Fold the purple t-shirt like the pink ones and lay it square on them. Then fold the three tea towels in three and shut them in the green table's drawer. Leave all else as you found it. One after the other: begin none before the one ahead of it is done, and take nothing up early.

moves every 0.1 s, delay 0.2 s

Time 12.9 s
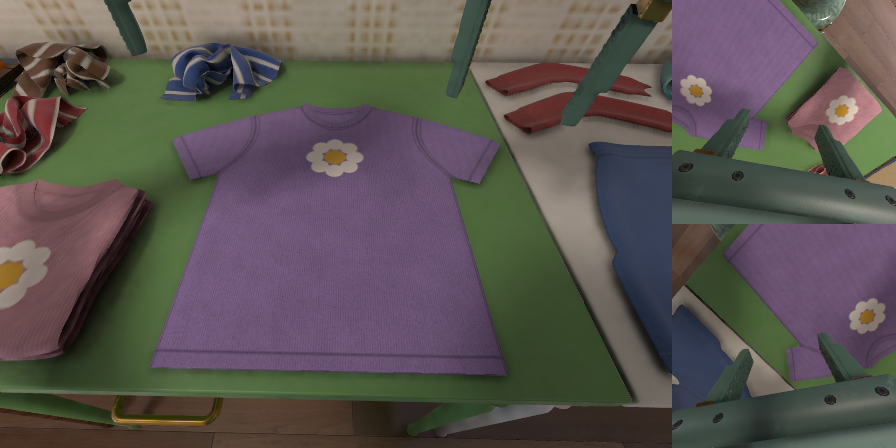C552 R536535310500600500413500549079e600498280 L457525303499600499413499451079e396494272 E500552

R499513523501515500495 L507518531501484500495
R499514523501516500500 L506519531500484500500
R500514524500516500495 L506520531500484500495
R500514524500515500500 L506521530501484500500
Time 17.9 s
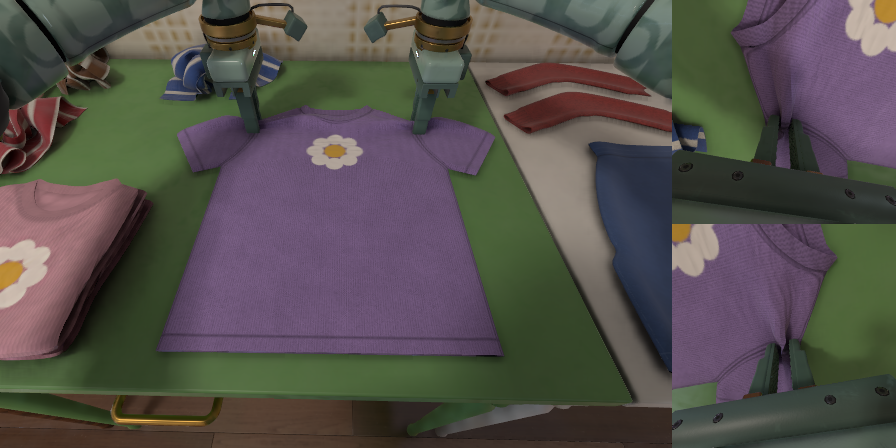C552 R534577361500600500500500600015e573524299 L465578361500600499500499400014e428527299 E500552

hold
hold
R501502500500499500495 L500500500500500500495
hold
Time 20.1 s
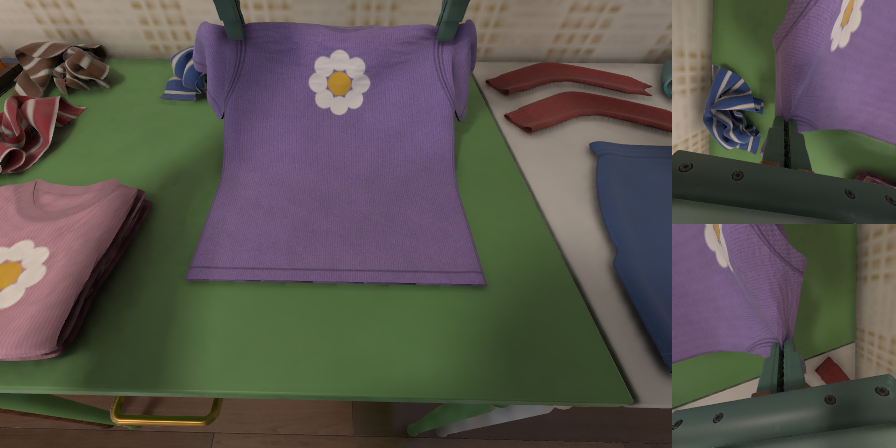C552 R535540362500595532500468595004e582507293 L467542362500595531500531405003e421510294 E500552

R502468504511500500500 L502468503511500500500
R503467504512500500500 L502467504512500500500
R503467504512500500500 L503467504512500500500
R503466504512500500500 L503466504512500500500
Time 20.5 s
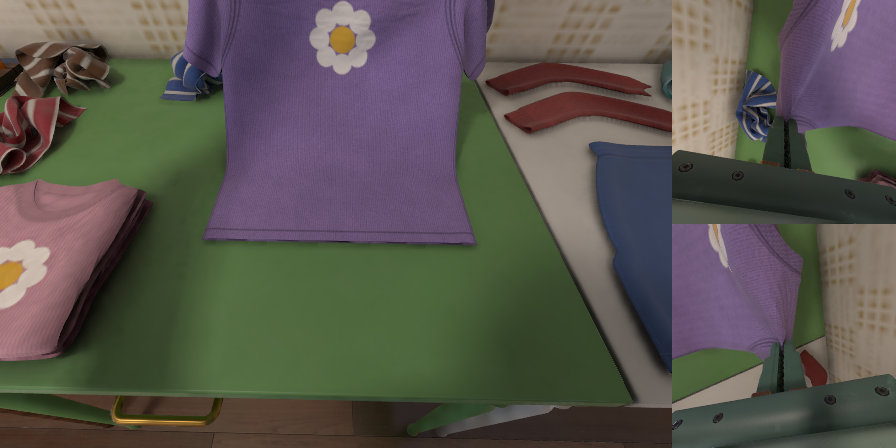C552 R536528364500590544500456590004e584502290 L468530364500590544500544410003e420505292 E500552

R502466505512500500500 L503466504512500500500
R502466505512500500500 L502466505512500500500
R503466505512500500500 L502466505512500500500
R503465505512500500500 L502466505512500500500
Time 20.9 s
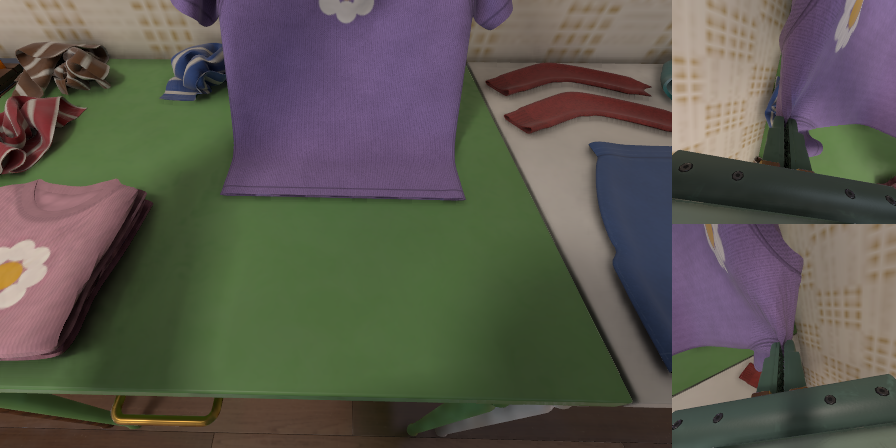C552 R537512366500579561500439579004e586497287 L469513367500579561500561421003e420500289 E500552

R502465505512500500500 L502465505513500500500
R502465506513500500500 L502465505513499500500
R502463507514500500500 L502463506513499500500e507493498
R503463507513500500500 L503463507513500500500
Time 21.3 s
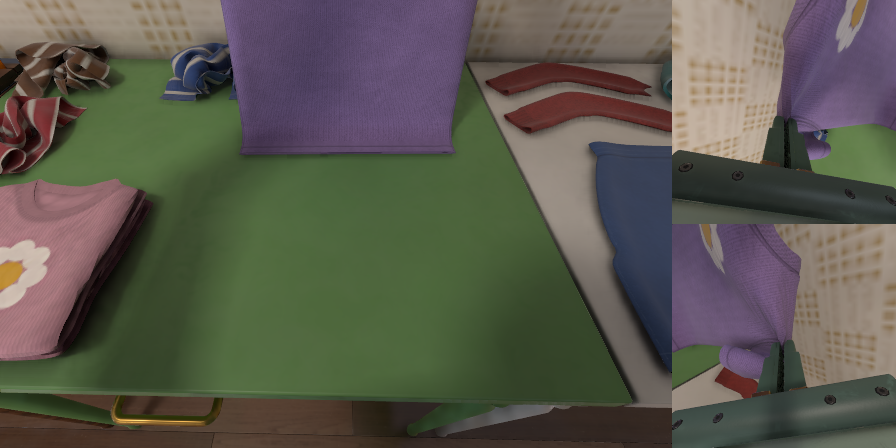C552 R539497369500567574500426567004e586493284 L470498369500567574500574433003e421495287 E500552

R502463507513500500500 L503464507513500500500
R501465506513500499500 L501466506513500500500
R501478503509500500500 L501478504509500500500
L501492501
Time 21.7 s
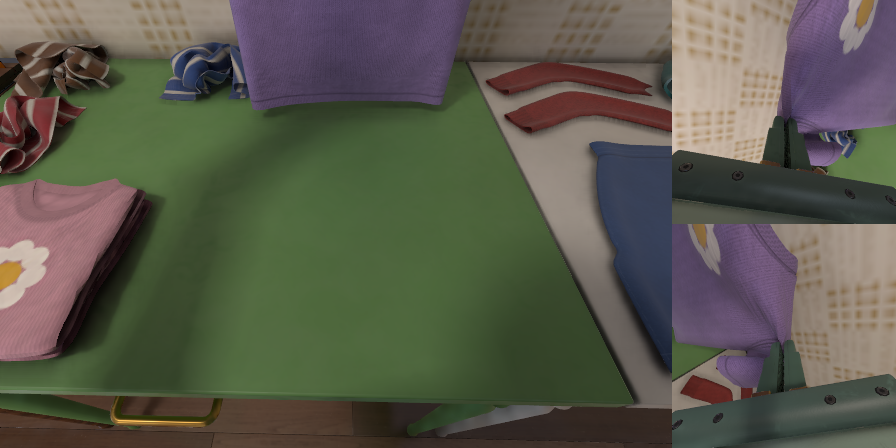C552 R539481372500552586500414552004e585490282 L471482373500552585500585448003e425492286 E500552

hold
hold
hold
hold
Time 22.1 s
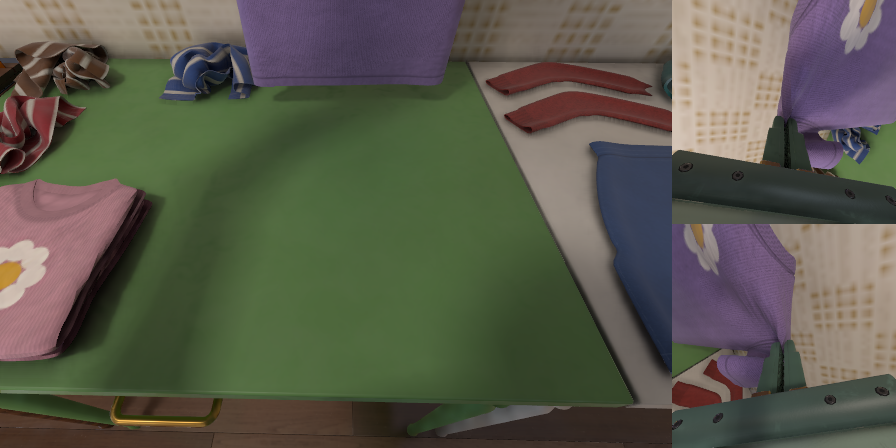C552 R540477373499547588500412547004e585490282 L471479373500547588500588453003e425491285 E500552

R500499499 L500499499
L499498498
R500498498
hold
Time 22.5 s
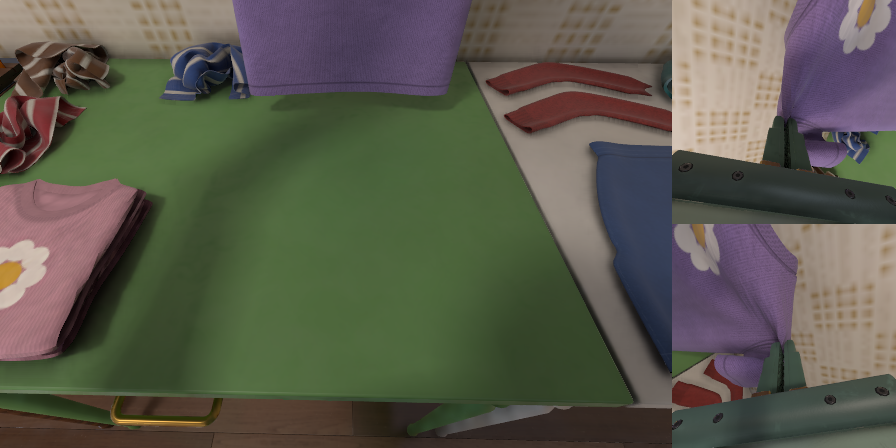C552 R540477373499547588500412547004e585490282 L471479373500547588500588453003e425491285 E500552

hold
hold
hold
hold
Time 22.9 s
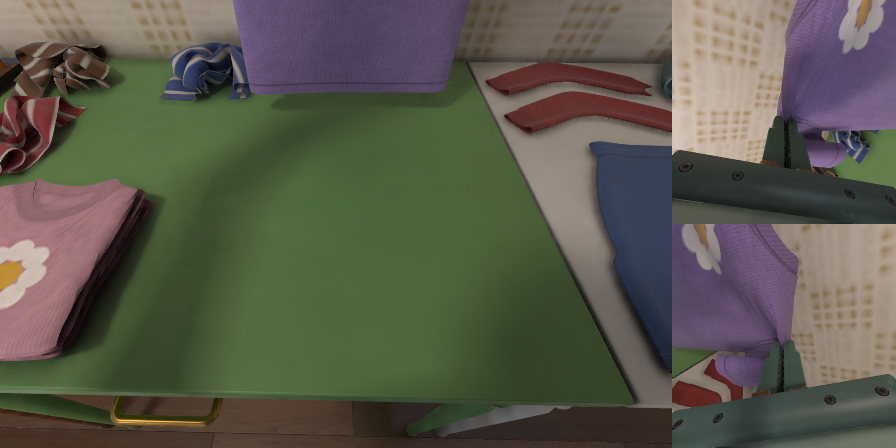C552 R540477373499547588500412547004e585490282 L471479373500547588500588453003e425491285 E500552

R500507494499501500500 L500506495499500500500
R500515490498501500500 L500514490498500500500
R500517488497500499500e511508501 L499517488497500500500
R500516487497500500500e511507500 L499517487497500500500
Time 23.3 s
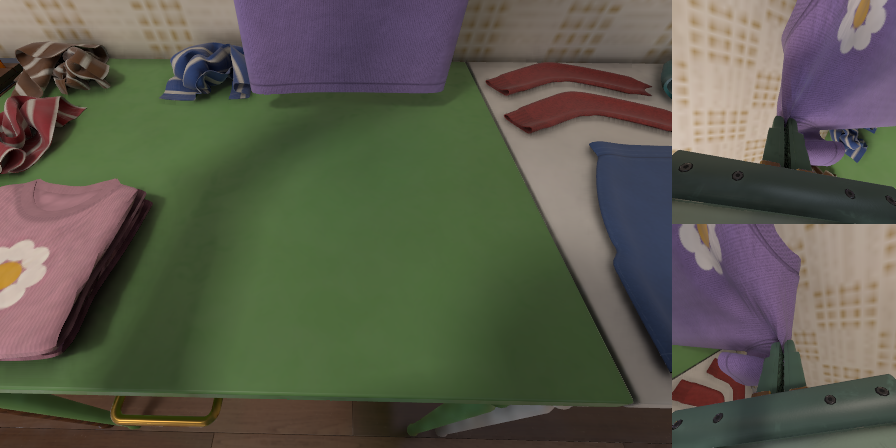C552 R540480371500548588500412548004e586490281 L471481372500548588500588452003e424491285 E500552

R500517487497500500500 L500517486497500500500
R501516486497500500500 L500517486497500500500
R501517484496500500500 L499517485496500500500
R500518484496500500500 L500517484496500501500
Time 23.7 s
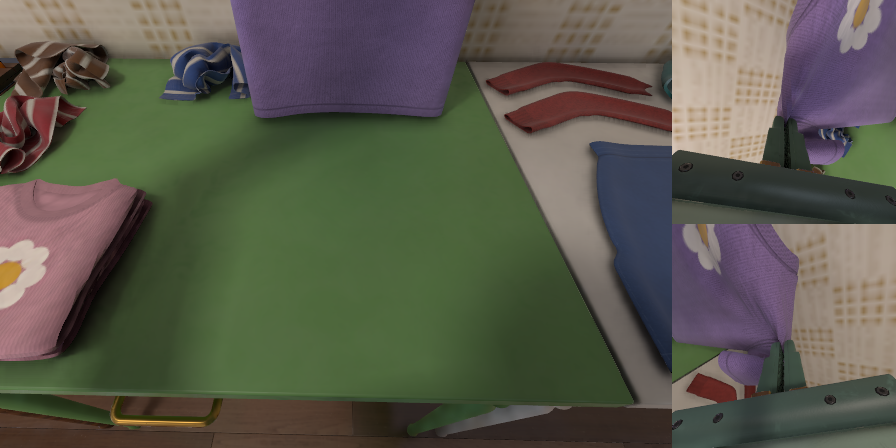C552 R540487366500552586500414552004e591492281 L471489366500552585500585448003e419493285 E500552

R500518483496500500500 L500517483497500501500
R500518483496500500500 L500517483497500500500
R500517482497500500500 L499518482496499500500
R500517481497500500500 L499518482496500500500
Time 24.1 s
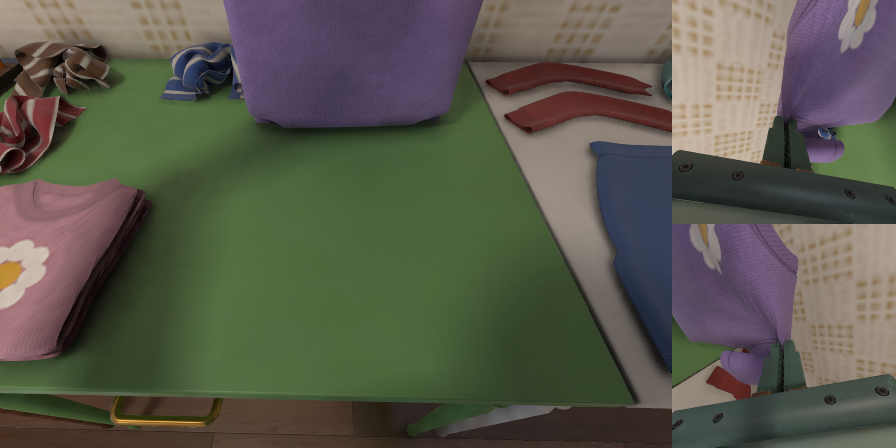C552 R540495359500556583500417556004e596494280 L471497359500556583499583444003e414495284 E500552

R500518480496500500500 L499518480496500500500
R500518480496500500500 L500518480496500500500
R500518480496500500500 L500518480496500500500e493506500
R500518479496500500500 L500518479496500500500
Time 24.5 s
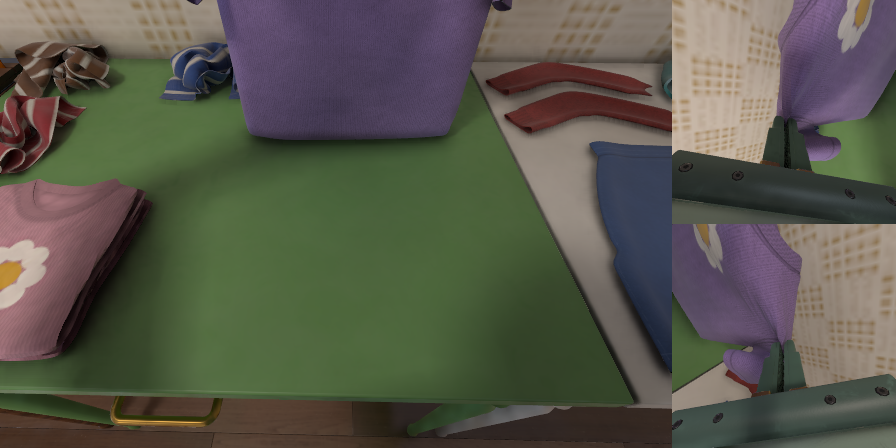C552 R540504351500560580500420560004e601496278 L471505351500561579500579439003e409497283 E500552

R500518478496500500500 L499518478496499500500
R500518476496500500500 L499518476496500500500
R501518476495500500500 L500518476496500501500
R500519476495500500500 L500519476495500501500
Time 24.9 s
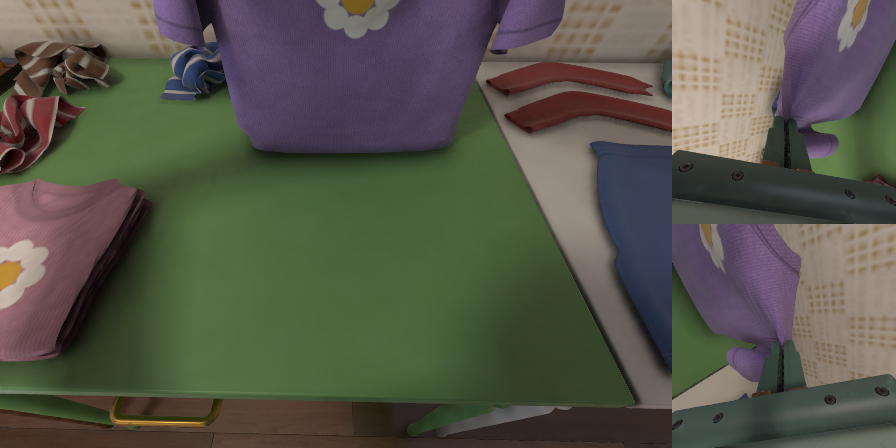C552 R540511343500564577500423564004e605498276 L471512343500565576500576435003e406499282 E500552

R500519475496500499500 L500519475495500500500
R500517476496501499500 L499517476496500500500
R500510485497501500500 L499511485
R500503495 L500503495
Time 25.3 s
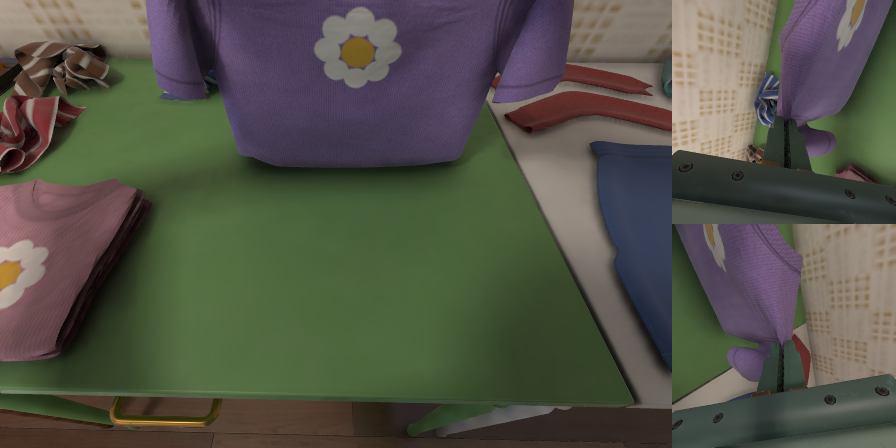C552 R540519332500569573499427569004e608499274 L471520333500569572500572431003e403500281 E500552

hold
hold
hold
hold
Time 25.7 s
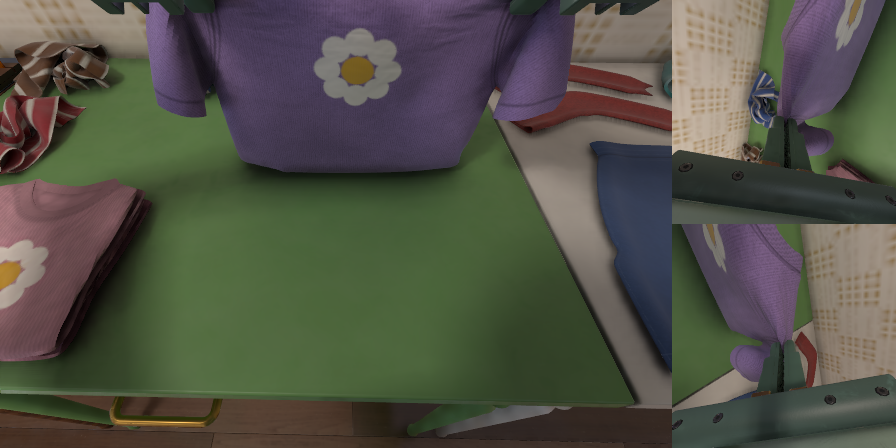C552 R540522329500571571500429571004e609500274 L471523329500571571500571429003e402500281 E500552

L500500500499500500500
R500500499e501500500 Le500501501
Re501499500 Le500499500
Re501497499 Le500497499
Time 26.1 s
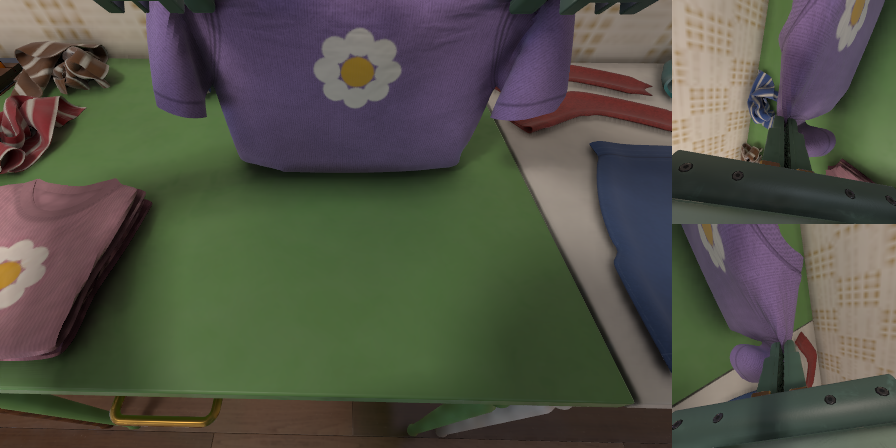C552 R540522329500571571500429571004e609500274 L471523329500571570500570429003e402500281 E500552

Re501496498 L500500499e499497499
R500501500e501495498 L500501500e499496498
Re501494498 Le499494497
Re501492497 Le499493497
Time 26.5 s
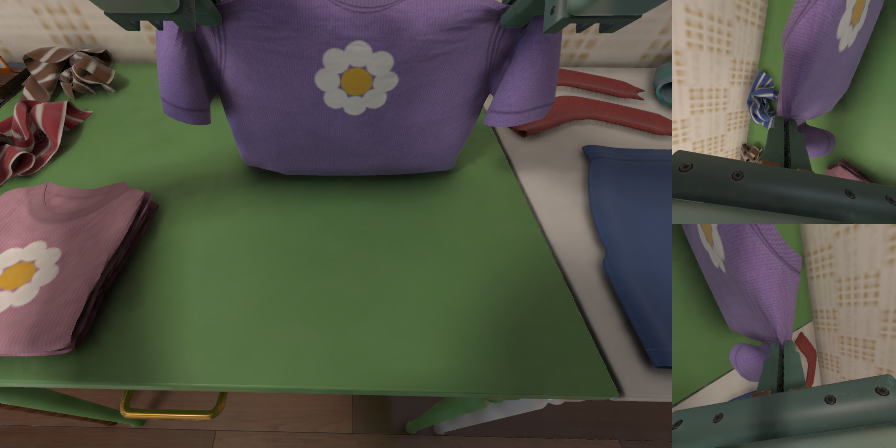C552 R540526331500570571500429570004e609502275 L471527331500571570500570429003e402503283 E500552

R501500499499500500500e502492496 Le498493497
Re501491496 Le498493497
R500501500e501491497 Le499492497
Re501491496 L499499500e500491495
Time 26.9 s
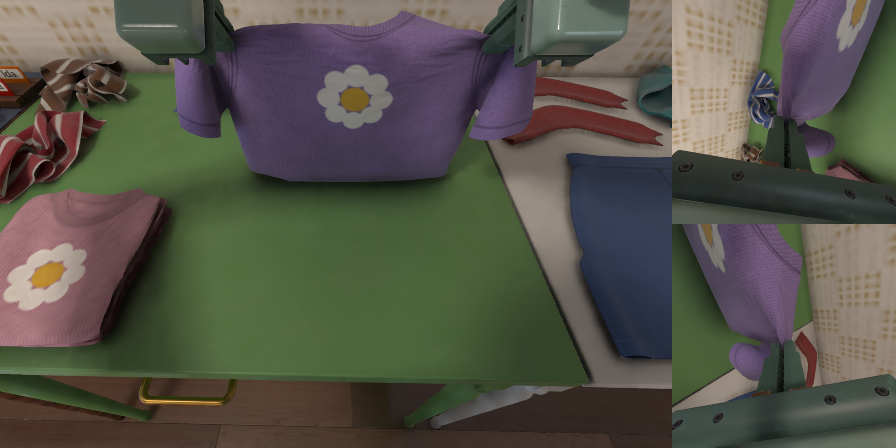C552 R540534336500571570500430571004e609506279 L471535336500571570500570429003e402508286 E500552

Re501490496 Le499492495
Re501489495 L500500500e500492495
Re500489495 Le500491495
Re500489495 L500500500500499500500e500490495
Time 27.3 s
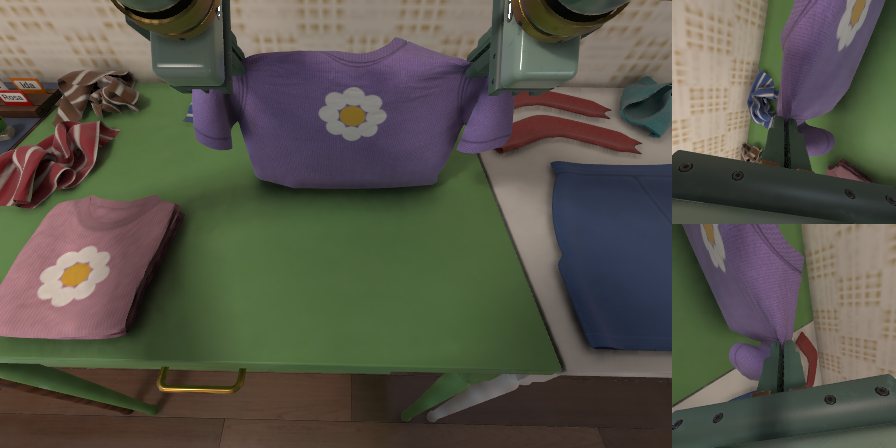C552 R540543341500571570500430571004e609512282 L471544341500571570500570429003e401514289 E500552

R500499499e500489495 Le500490495
Re500490495 Le500491494
Re500490495 L500499499e500491494
Re499489495 Le500490494
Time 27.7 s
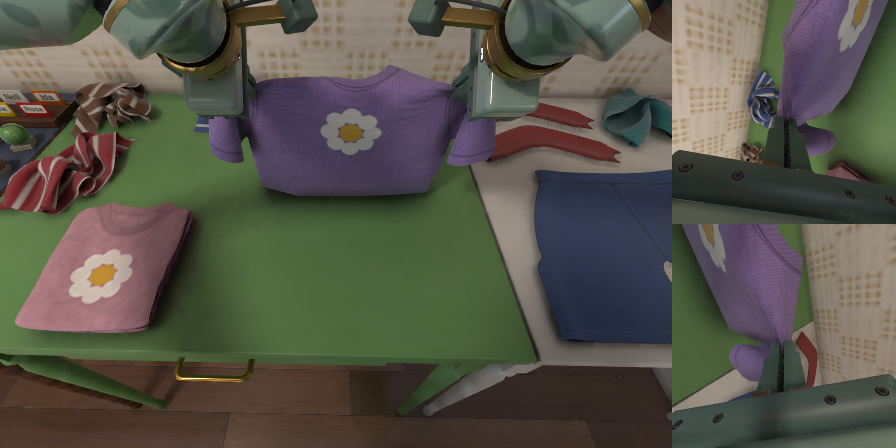C552 R540553346500571570500430571004e609516285 L471555346499571570500570429003e402519292 E500552

Re499488495 L500499499e500490494
Re499489496 Le500491494
Re499491496 Le500491495
R500499499e499492497 L500499500e500492496
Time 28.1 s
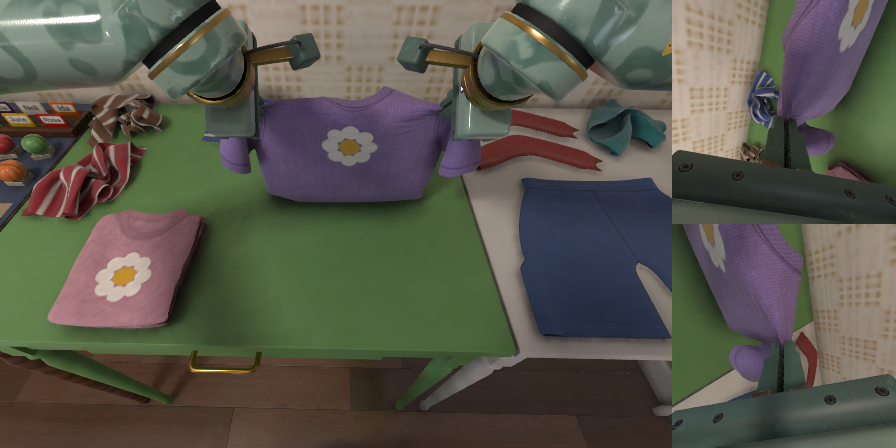C552 R540564351500571570500430571004e608522289 L471565351499571570500570429003e402525295 E500552

R500498499e499492497 Le500493496
Re499492497 L500498499e500494496
L500497499e500494497
Re500495498 Le500495498
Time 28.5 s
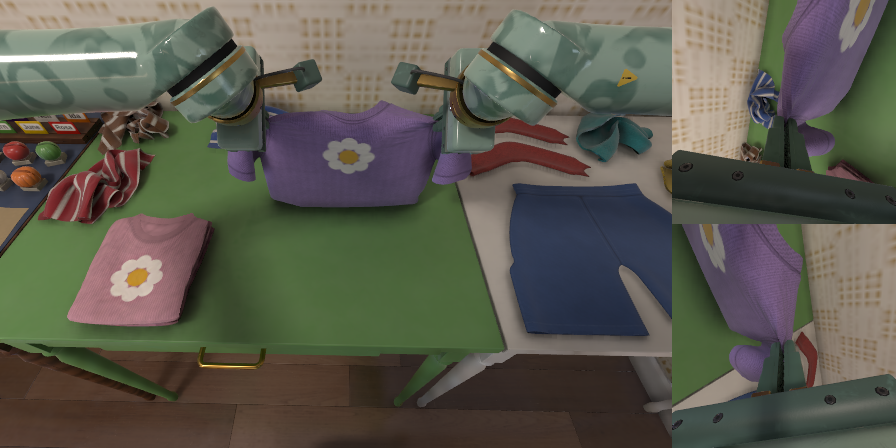C552 R540571354500571570500430571004e608526290 L471572355499571570500570429003e402529296 E500552

R500499500
Re500496498 Le500497498
R500498499
R500497499501500500500
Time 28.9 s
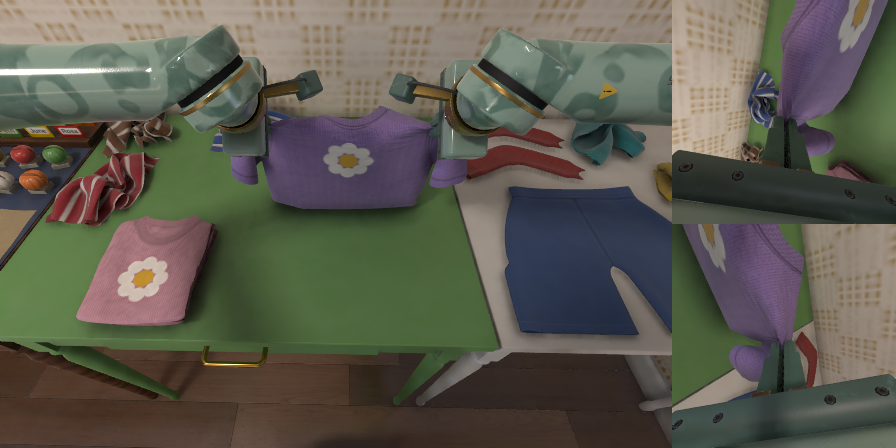C552 R540574356500571570500430571004e607527291 L471575356499571570500570429003e403531297 E500552

hold
hold
hold
hold
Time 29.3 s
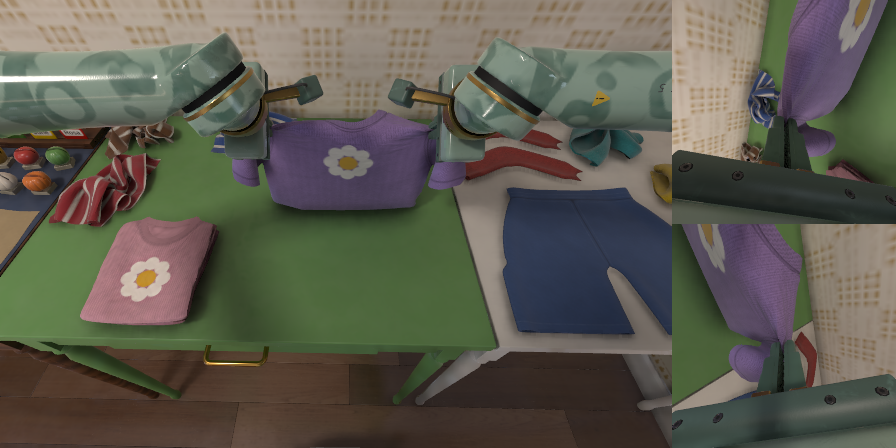C552 R540575356500571571500429571004e607528292 L471577357499571570500570429003e403532297 E500552

hold
hold
hold
hold
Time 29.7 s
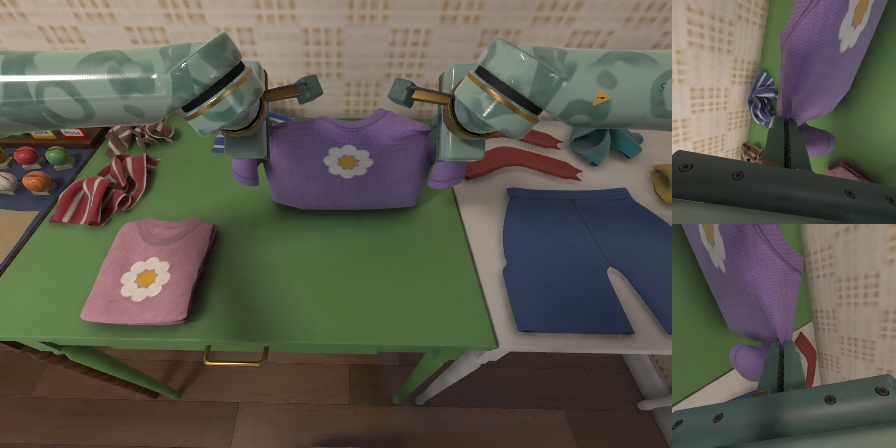C552 R540575356500571571500429571004e607527292 L471576357499571570500570429003e403532297 E500552

hold
hold
hold
hold
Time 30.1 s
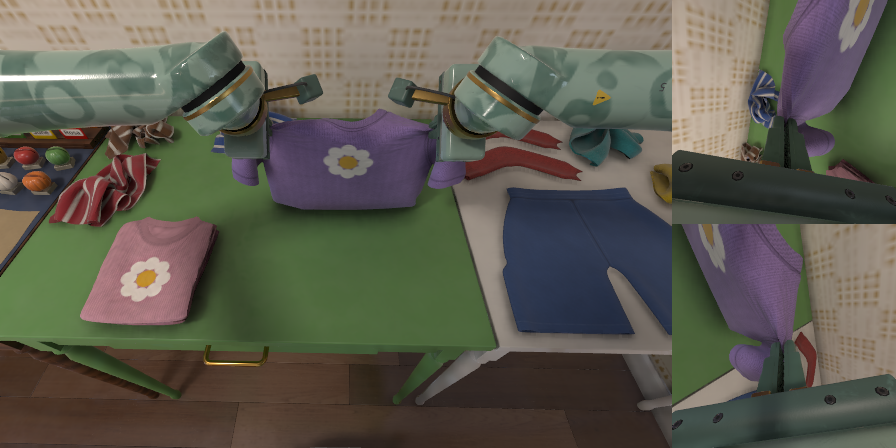C552 R540575356500571571500429571004e607527292 L471576357499571570500570429003e403532297 E500552

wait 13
R500508491497500500500 L500508491498500500500e497497499
R500517482495500500500 L500517482496500500500e498495499
R501520479495500500500 L500519480495500500500e499494499
R501520480495500500500 L500519480494500500500e499493499
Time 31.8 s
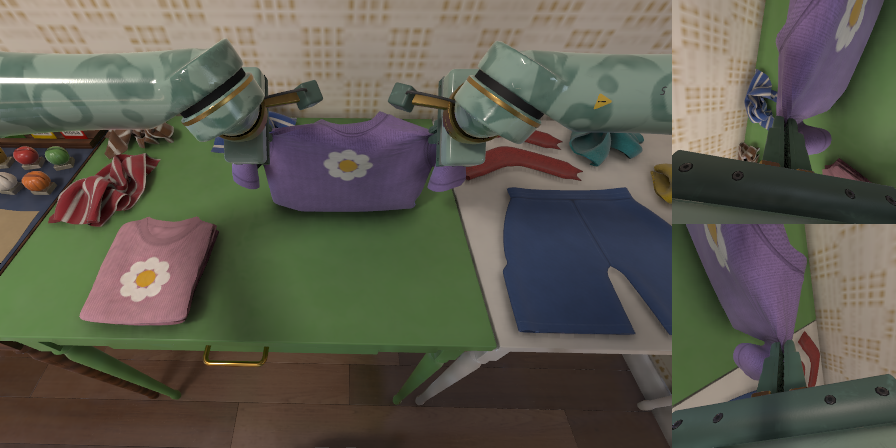C552 R540577354500573569500431573004e607528291 L471579354500573569500569427003e403531297 E500552

R500520480494500500500 L499520480494500500500
R500520480494500500500 L499520480494500500500
R500519481495500500500 L499520481495500500500
R500519481495500500500 L500519481495500500500
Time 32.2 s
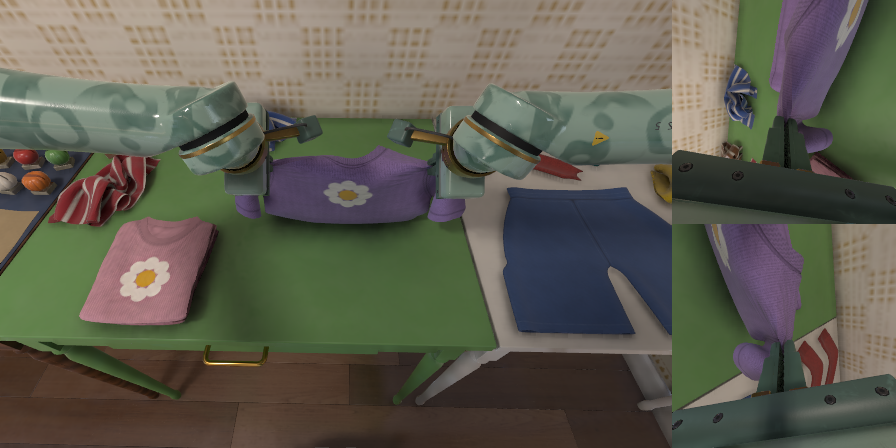C552 R540585346500577564500436577004e609531291 L471586346500577564500564423003e402529297 E500552

R500519481495500500500 L500519481495500500500
R500518481495500500500 L500519482495500500500
R500518481495500500500 L500519482495500501500
R500518482495500500500 L500518482495500501500
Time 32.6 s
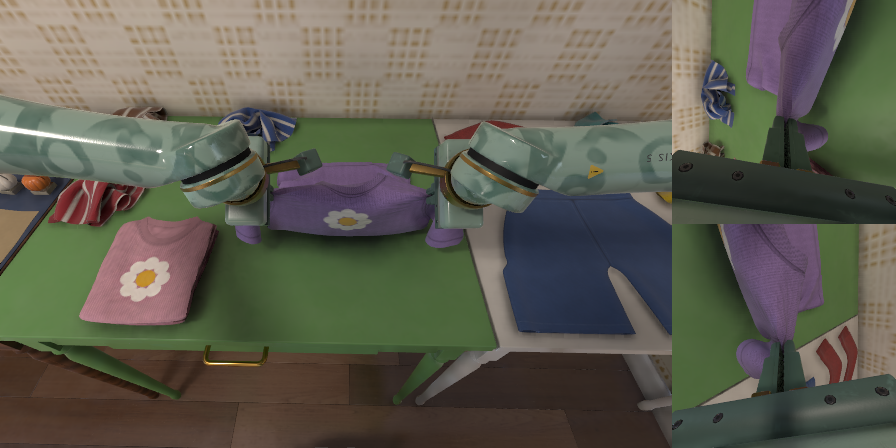C552 R540595337500582557500443582004e609534290 L471596337500582557500557418003e402533297 E500552

R500518482495500499500 L500518482495500500500
R500518483496500499500 L500518482496500500500
R500518483496501500500 L499518483496500500500
R500517483496500500500 L500518483496500500500
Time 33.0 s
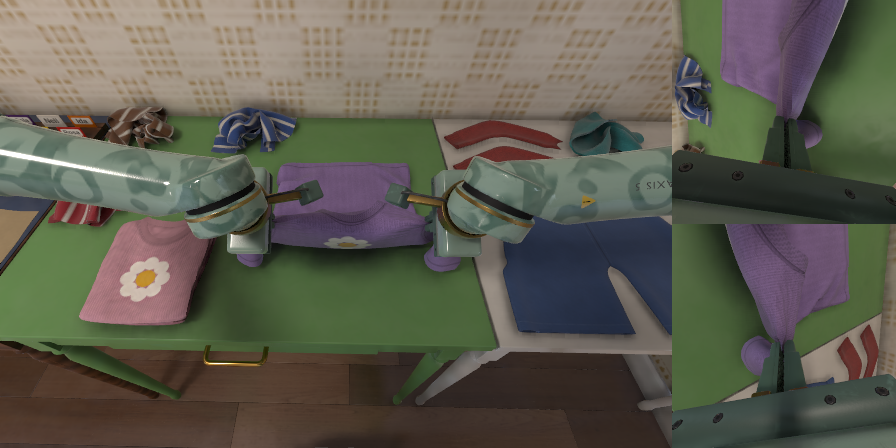C552 R540603329500586551499449586004e609538290 L471605329500586551500551414003e402537297 E500552

R500517483495500500500 L500517483496500500500
R500517483496500500500 L500517483495500500500
R500518483496500500500 L499517484495500500500
R500517484496500500500e499505501 L500517484496500500500
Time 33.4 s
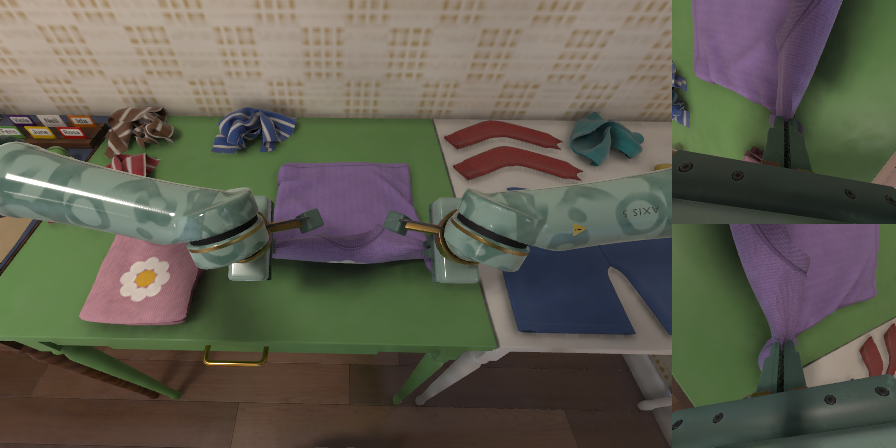C552 R540611322500589546500454589004e609542290 L471612322500589546500546411003e402542297 E500552

R500516484496500500500e498502502 L500517484497499500500
R501516484496500500500e497500503 L499517484497500500500e503507500
R501517484496500500500e495498504 L500516485496500500500e504503502
R500515486497500500500e494498504 L500514486496500500500e505501502
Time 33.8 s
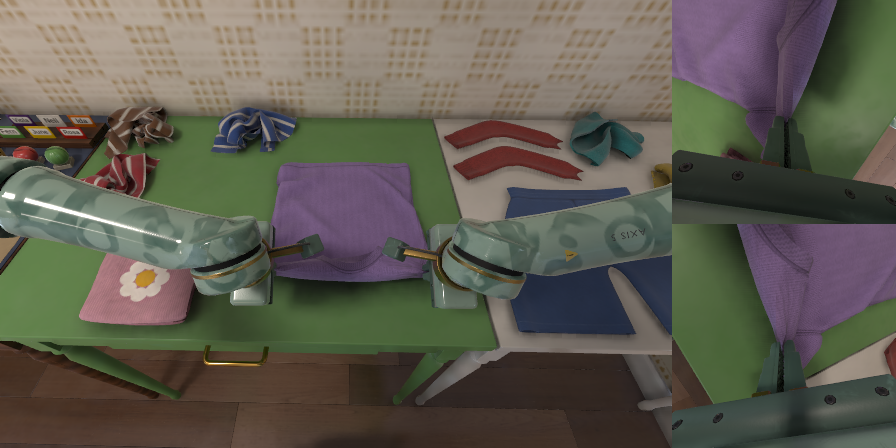C552 R540619314500591541500459591004e609545290 L471620315500591541500541409003e403547297 E500552

R500509491498500500500e496499503 L500509491e503501501
hold
hold
hold
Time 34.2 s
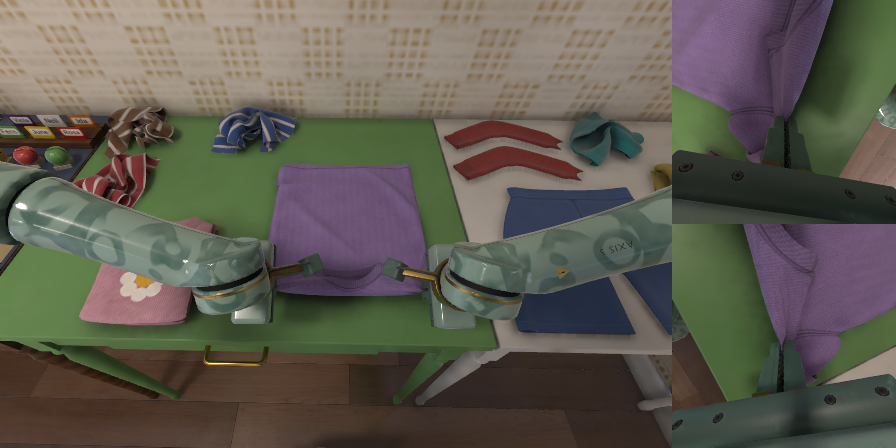C552 R540624310500593538500462593004e607544292 L471625310500593537500537407003e405548297 E500552

hold
hold
R500499500 L500500500
hold
L500500500
R500500500
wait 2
R500500499499500500511 L500500499499500500511
R500501498498500500519 L500501498499500500519
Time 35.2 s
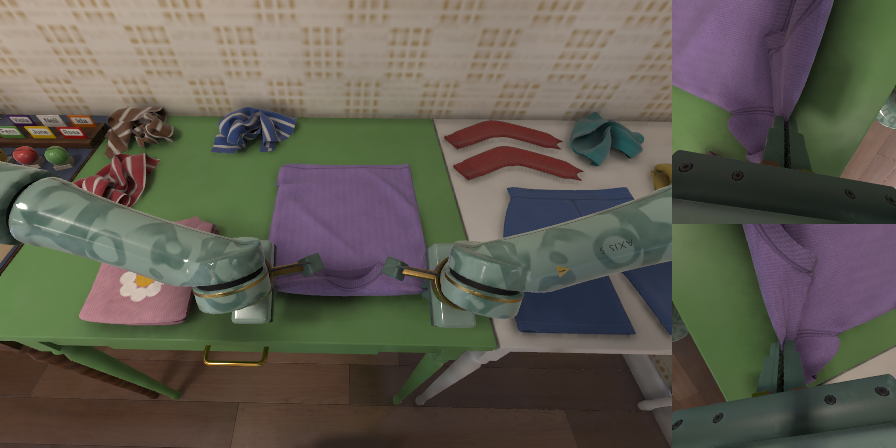C552 R540624310500593538500462593004e607544292 L471625310500593537500537407003e405548297 E500552

R501501498498500500500 L500501498498500500500
R500500497497500500500 L500500497497500500500
R500500494494500500500 L500500494494500500500
R500500490492500500500 L500500490491500500500
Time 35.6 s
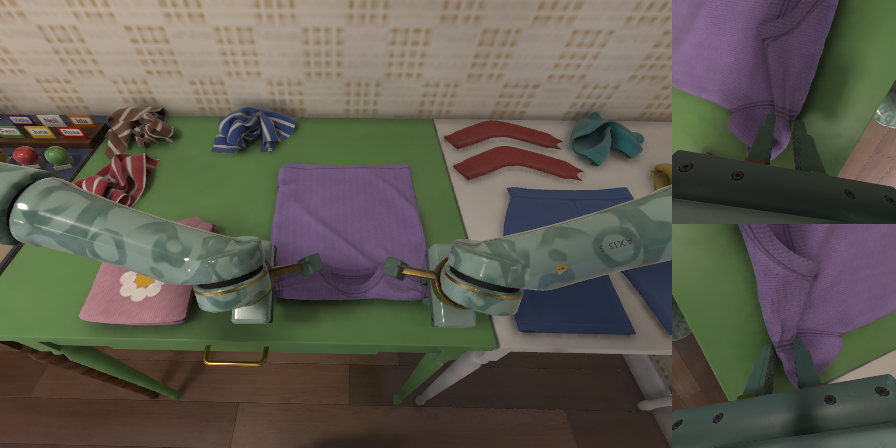C552 R540625309500594535500465594023e607544292 L471626310500594535500535406022e404548297 E500552

R500499484489500500500 L500500485488500500500
R500499480486500500503 L500499481486500500503
R500500478484500500500 L500499479485500500500
R499500479485500500500 L500500479486500500500
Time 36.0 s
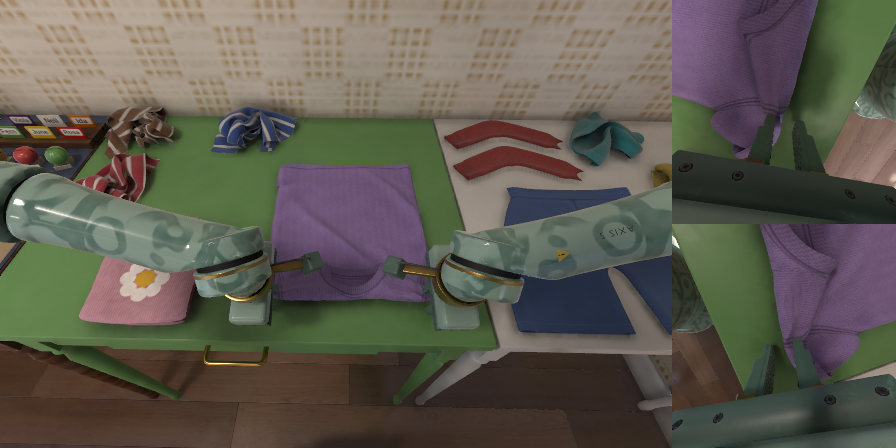C552 R540625304500598521500479598023e607544292 L471626304500598520500520402023e403548297 E500552

R499499483489500500500 L500500482489500500500
R500498487493500500505 L499498486493500500505
R503492492496499500500 L497491491496502500500
R506483496499497500505 L494484494498504500505
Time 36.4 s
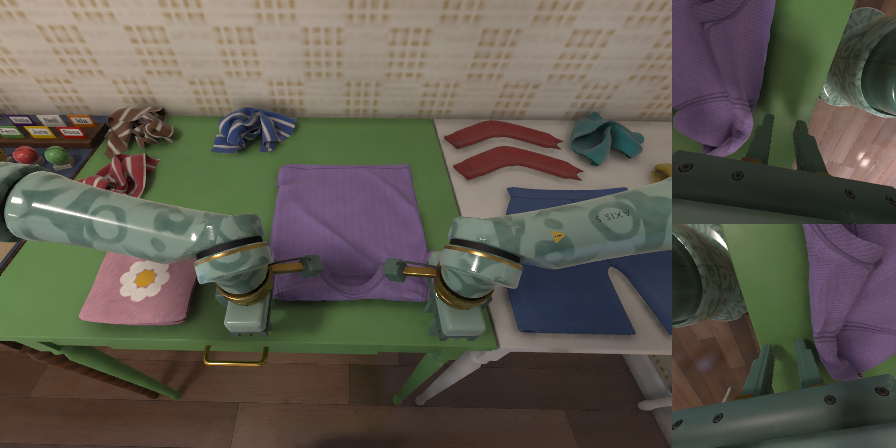C552 R540624296500600502500498600031e608544291 L471626296500600502500502400030e403549296 E500552

R509475498500494500500 L491476496500506500500
R511471498500493500503 L489471498500507500503
R513471501500492500500 L487470501500508501500
R514474504499491500500 L486473504500509501503
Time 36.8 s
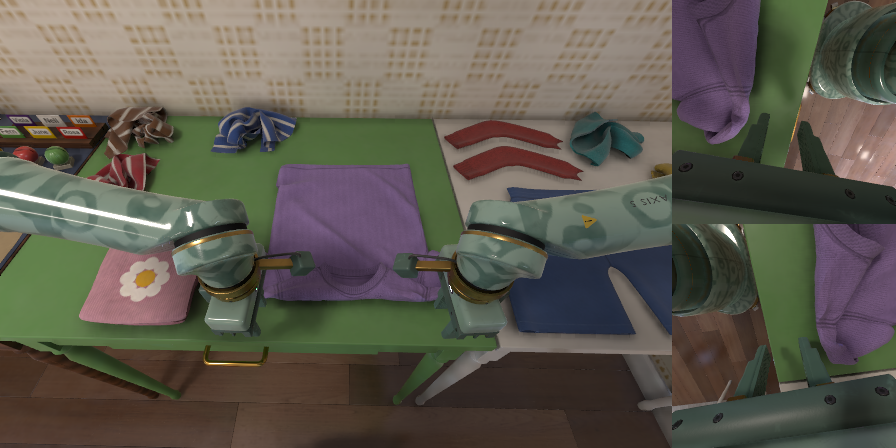C552 R543616294500600500493500600039e611540289 L468617294500600500494500400038e399545295 E500552

R516476508499489500500 L484475508500511500500
R518476512500487499505 L482475512500512500500
R520476516500486499500 L481474516500514501500
R523476520500485500500 L479474520500516501504
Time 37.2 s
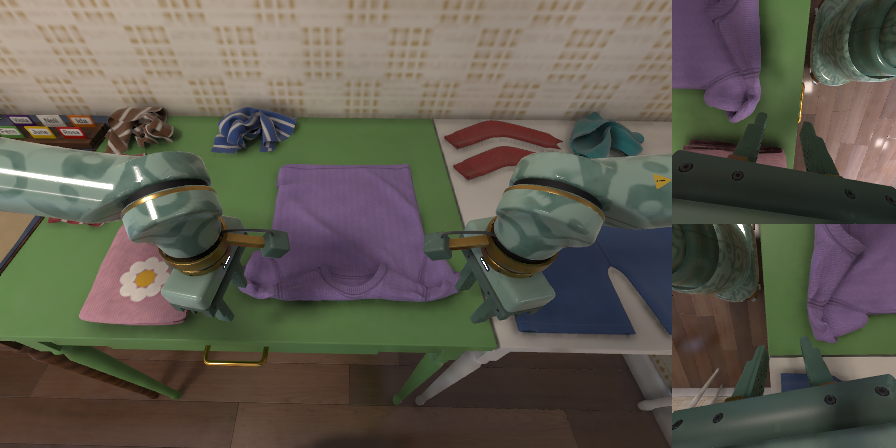C552 R550605297500600500478500598044e617531283 L462606297500600500478500402041e393535291 E500552

R525477524500483500500 L477474524500517500500
R524479524500483500500 L477476524500517500500
R515486515500489500500 L485485515500511501500
hold
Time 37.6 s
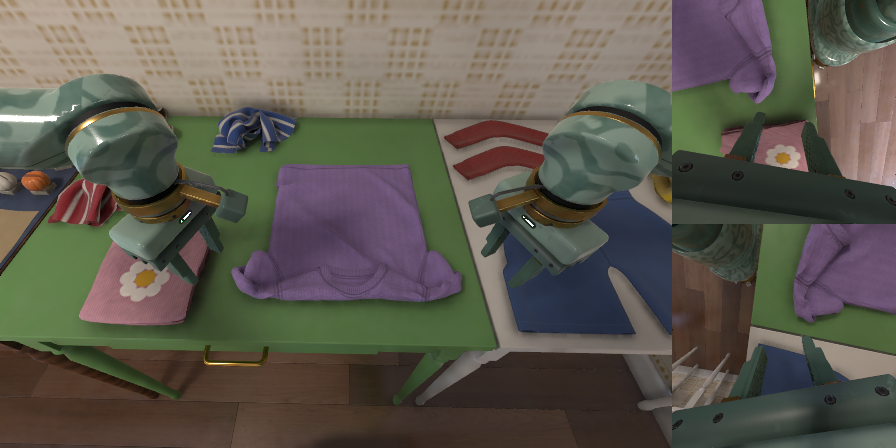C552 R560594307500600500455500590044e623525276 L452594307500600500456500410045e386526284 E500552

R501500500
R500500500500500499500 L500500500500500500500
hold
hold
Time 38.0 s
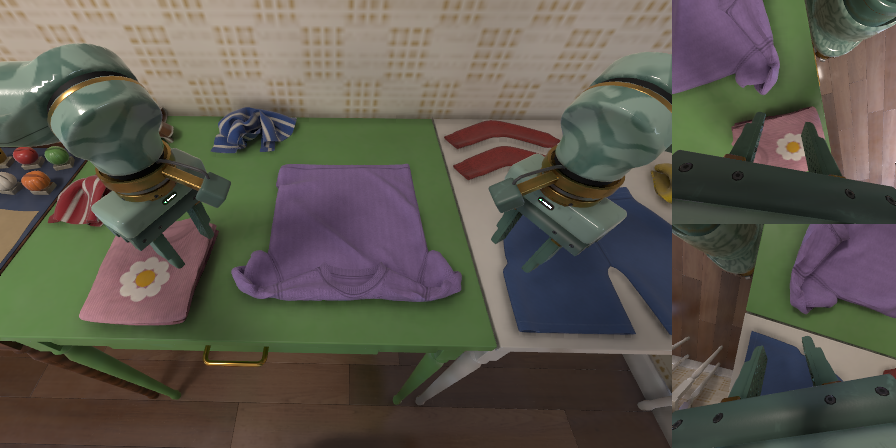C552 R562592309500600500450500587044e624523273 L450592309500600500450500413045e384524282 E500552

R484505502500492500512 L513504517
R468510504500485500523 L526509534
R462513506500483500500e471498532 L529512541
R463512506500483500509 L528512540
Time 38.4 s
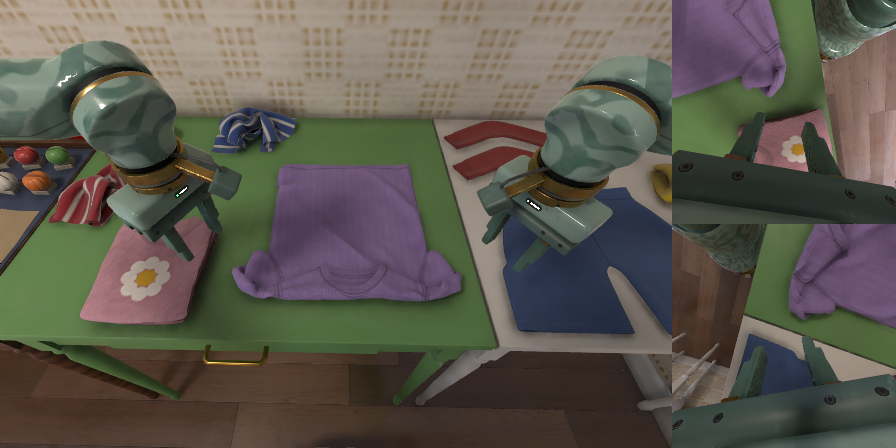C552 R558594310500600500443500582058e622523277 L453593314500600500450500413045e387524285 E500552

R465511504500483501500 L528511537
R467512504500484501508 L527512534
R469513505500484501500 L526513533500500499500
R470513505500485501506 L525513531
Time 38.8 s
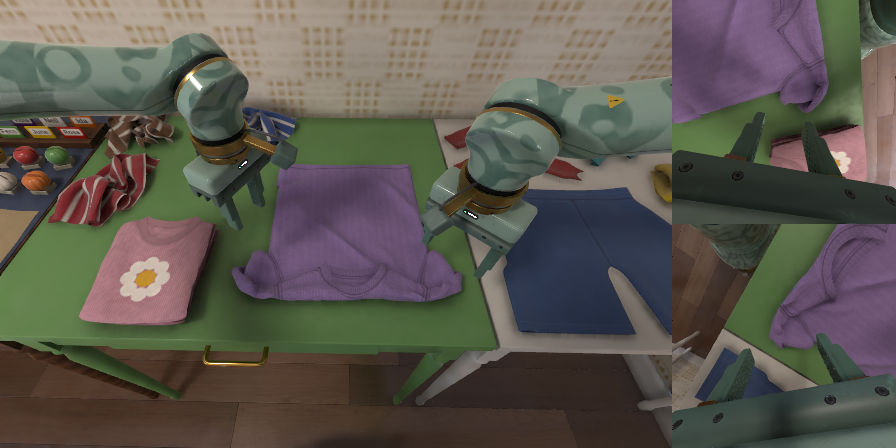C552 R544598312501600500426501567076e609523289 L464598329499600499450499413045e403527296 E500552

R473513504501486500500 L524513528
R475513504501487500505 L523513526
R477513503500487501500 L522514524
R479513503500488501505 L521515521
